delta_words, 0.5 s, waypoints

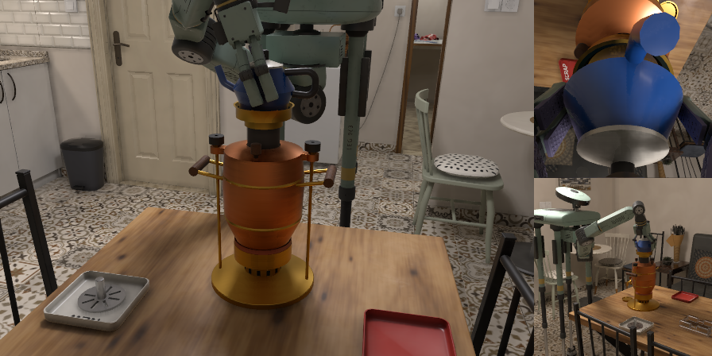R 1 150 814, 34 94 -3, 7 0 100, 104. Base. Camera 522, 0 35 94, 100 -1 0

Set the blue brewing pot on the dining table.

R up 33 tipaway 0 close 12 B500500500
